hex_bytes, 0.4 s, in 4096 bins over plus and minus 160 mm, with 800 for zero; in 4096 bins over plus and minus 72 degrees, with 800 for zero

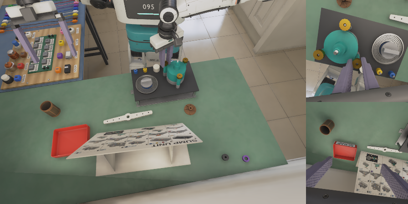R -378 448 419, 10 88 -47, 98 0 21, 128. L 38 601 503, 0 100 0, -85 0 -53, 22. Base. Camera 1572, -3 90 44, 100 3 0

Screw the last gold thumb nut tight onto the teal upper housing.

8008008008008008000008008008008037FDCE8E78800800800
